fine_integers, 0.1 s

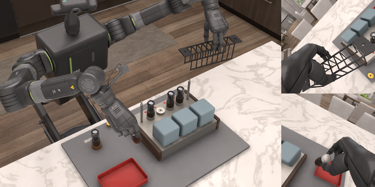R 641 -143 210, 2 29 -96, 100 -6 1, 13, tips 16 28 124, 15 66 125, 7 45 62, -10 43 55, -22 42 51. L 532 345 276, 0 0 -100, -95 30 0, 48, tips 16 -15 124, 24 -78 126, 7 -78 125, -10 -43 56, -22 -42 51. Base. Camera 1252 -612 1076, -57 47 -67, 64 77 -1
64083,-14279,20972,-21241,-20123,-3238,1251,1554,2795,12426,1501,6612,12543,659,4481,6234,-1000,4340,5547,-2197,4227,5052,53162,34461,27650,18519,-25349,6,4819,1554,-1480,12448,2364,-7803,12555,658,-7796,12510,-982,-4298,5584,-2203,-4164,5062,0,0,0

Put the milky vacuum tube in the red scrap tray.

65844,-18231,18161,-21205,-19457,-3902,0,1664,3944,12126,1679,5407,12236,659,4485,6229,-1041,4298,5552,-2158,4227,5045,53111,34483,27754,18520,-25347,8,3320,1799,-4481,11743,2278,-6243,12227,552,-6401,12151,-994,-4233,5615,-2139,-4180,5130,-11,2,2
